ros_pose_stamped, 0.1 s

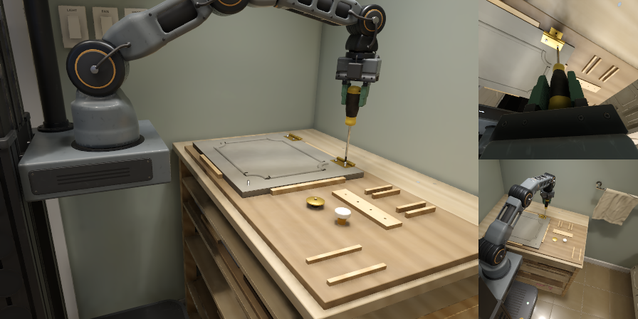R 654 -109 212, -2 0 -100, 61 -79 -1, 32. Base. Camera 50 -822 362, 35 87 -33, 93 -37 1
pose: {position: {x: 0.6542, y: -0.1094, z: 0.2120}, orientation: {x: -0.946, y: -0.324, z: 0.007, w: 0.004}}
gripper: {position: 0.0320}
base: {forward: 0.0000, left: 0.0000, turn_left: 0.000}

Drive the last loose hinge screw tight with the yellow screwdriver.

pose: {position: {x: 0.6562, y: -0.1089, z: 0.2109}, orientation: {x: -0.847, y: -0.532, z: 0.008, w: 0.003}}
gripper: {position: 0.0012}
